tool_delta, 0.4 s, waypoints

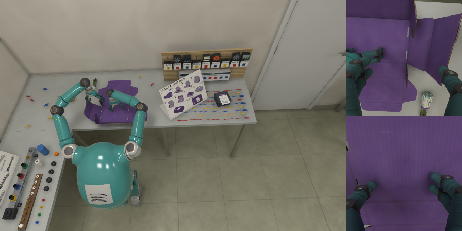R -563 1618 1143, 0 100 0, -100 0 -3, 94, tips 0 -58 146, 12 53 146, -12 53 146. L -710 1465 1125, 1 100 0, -100 1 -2, 118, tips 0 70 145, 12 -66 146, -12 -66 146. Base. Camera 1646, -3 83 55, 100 4 0

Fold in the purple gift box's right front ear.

R532441440500499464472t500510500i500479486m500479485 L505475515500500500498t500498500i500499500m500499500 B500500500
